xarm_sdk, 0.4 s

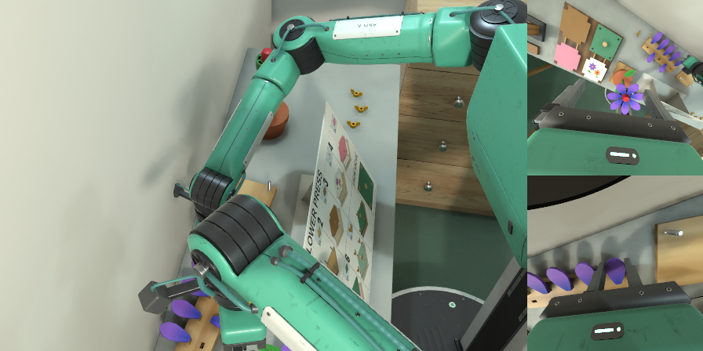R 641 -164 46, 9 -4 -100, -43 -90 0, 34. L 600 243 463, 0 0 -100, 0 -100 0, 110. Base. Camera 614 553 1143, -8 -63 -77, -99 13 0
right.set_servo_cartesian([641.4, -164.0, 46.0, 179.9, -5.7, -25.7])
right.set_gripper_position(266)
left.set_servo_cartesian([600.1, 243.1, 462.9, 180.0, 0.1, 0.0])
left.set_gripper_position(850)
base.move(0.0, 0.0, 0.0)

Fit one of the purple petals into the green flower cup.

right.set_servo_cartesian([642.2, -164.7, 72.0, 179.9, -5.7, -25.7])
right.set_gripper_position(0)
left.set_servo_cartesian([600.2, 243.1, 462.8, 180.0, 0.2, 0.0])
base.move(0.0, -0.1, 0.0)
